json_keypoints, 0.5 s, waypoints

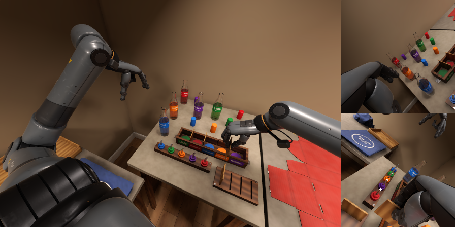R 533 63 152, -3 5 -100, -23 97 5, 0, tips 16 39 122, 24 53 125, 6 53 124, -13 42 57. L 401 456 326, 0 0 -100, -100 0 0, 96, tips 17 13 122, 29 -106 123, 6 -107 125, -13 -40 67. Base. Head 38 40. Camera 118 53 602, 60 47 -64, 61 -79 0
{"right": {"points": [536.3, 57.5, 272.1, 535.1, 53.7, 151.8, 530.6, 73.1, 152.8], "thumb": [16.5, 38.7, 122.4], "index": [24.0, 53.1, 124.6], "middle": [5.6, 53.3, 123.9], "ring": [-13.5, 41.9, 57.2]}, "left": {"points": [400.6, 456.2, 446.5, 342.6, 456.2, 326.5, 458.6, 456.2, 326.4], "thumb": [16.8, 12.9, 121.8], "index": [29.1, -106.0, 123.5], "middle": [5.6, -106.9, 124.6], "ring": [-13.1, -40.3, 67.1]}, "base": [0.0, 0.0, 0.000], "head": [0.660, 0.699]}

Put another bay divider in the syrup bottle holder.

{"right": {"points": [585.4, 109.8, 250.4, 584.9, 106.1, 130.1, 580.4, 125.6, 131.1], "thumb": [20.6, 63.0, 111.2], "index": [23.0, 39.1, 118.1], "middle": [5.6, 41.6, 117.7], "ring": [-13.2, 41.2, 57.8]}, "left": {"points": [400.2, 456.1, 446.9, 342.2, 456.0, 326.9, 458.2, 456.1, 326.9], "thumb": [16.8, 12.6, 122.0], "ring": [-12.9, -40.3, 67.0]}}
